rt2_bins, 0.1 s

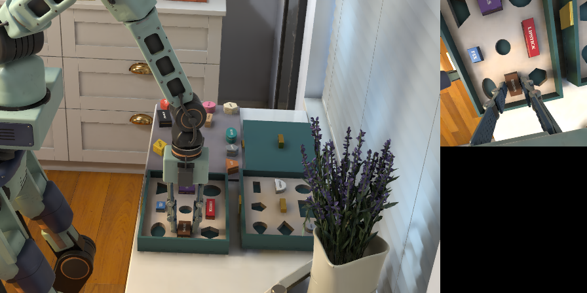R 423 -154 46, 0 0 -100, 100 1 0, 34. Base. Camera 466 -1461 1015, 2 86 -51, 100 1 5

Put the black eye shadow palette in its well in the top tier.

0 128 130 135 128 128 128 191 128 128 128
